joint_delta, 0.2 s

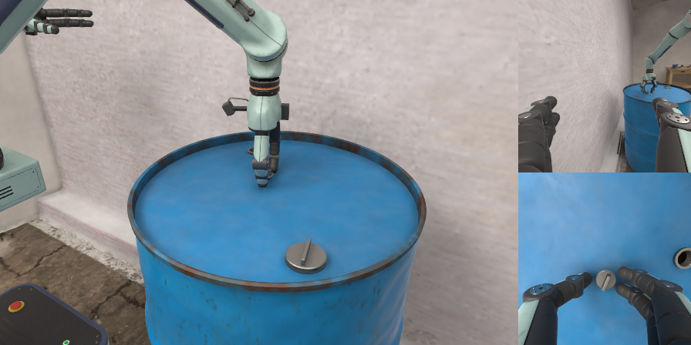R joints 27 28 -26 89 -16 57 -89, 445 -669 878, 0 0 -100, 91 42 0, 41, tips 0 -33 176, 15 31 178, -15 31 178. L joints 14 20 -1 126 64 78 -86, 559 95 1110, 39 -92 -7, -92 -39 -2, 152, tips 0 92 177, 15 -91 178, -15 -91 178. Torso joints 473. Camera -238 -1104 1306, 74 49 -47, 55 -84 -1

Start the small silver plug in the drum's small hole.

R501502501500501499500491t500505500i500495500m500495500 L499500500500500499501500
